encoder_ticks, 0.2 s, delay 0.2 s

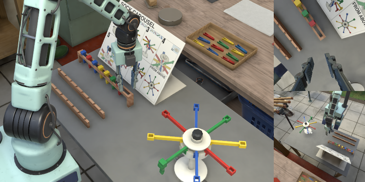R joints -39 27 -23 114 15 42 -66, 436 150 177, -1 -1 -100, 96 -29 -1, 36. Torso joints 393. Base. Camera -121 -688 1152, 41 57 -71, 82 -58 0
1599,2350,1789,3351,2213,2530,1302,36,393,0,0,2048

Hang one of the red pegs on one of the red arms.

1591,2454,1877,3219,2193,2540,1219,36,393,0,0,2048
